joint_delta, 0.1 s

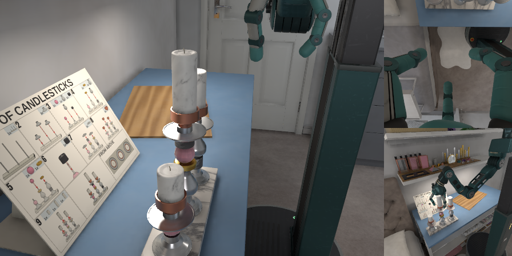R joints -90 51 97 -18 -110 -166, 112 521 1177, 0 0 -100, -44 -90 0, 79, tips 0 -48 152, 42 24 153, -42 24 152. Torso joints 757. Base. Camera 112 1040 1285, 21 -87 -45, -97 -24 1

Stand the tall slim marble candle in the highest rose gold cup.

R446492475498526522501t500500500i500500500m499500500 B500500500
